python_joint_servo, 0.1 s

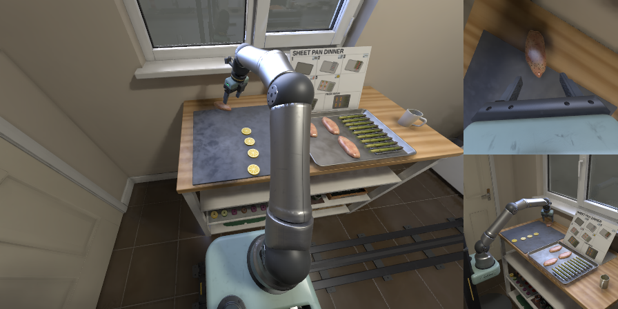R joints 11 40 19 62 -1 64 -32, 727 33 87, 25 19 -95, 57 -82 -2, 78. Torso joints 352. Base. Head -8 51. Camera 8 139 518, 63 -9 -77, -15 -99 0
arm.servo_j([0.187, 0.704, 0.324, 1.082, -0.023, 1.113, -0.561])
arm.gripper.move(0.078)
torso.move(0.352)
base.move(0.000, 0.000, 0.000)
head.move(-0.147, 0.885)

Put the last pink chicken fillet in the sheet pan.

arm.servo_j([0.160, 0.729, 0.332, 1.073, -0.031, 1.068, -0.570])
